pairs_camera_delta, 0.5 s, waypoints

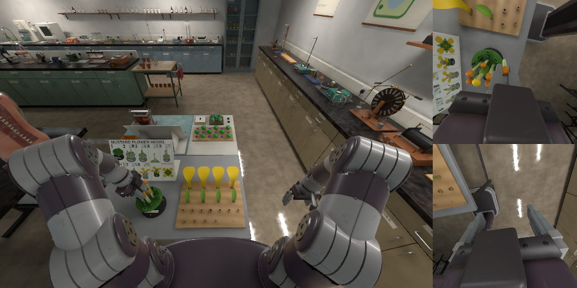R 374 273 679, 0 71 70, 100 0 0, 94. L -334 228 656, 22 69 69, 0 70 -71, 15. Base. Camera 900, 0 -71 -70

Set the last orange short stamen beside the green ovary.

R: position x=-1 y=+0 z=+0 rotation rx=+0.0 ry=+0.1 rz=-0.1 | L: position x=-106 y=+8 z=+58 rotation rx=+0.2 ry=-0.8 rz=+0.3 grip=-10 | base forward=+0 left=+0 turn_left=+0.0
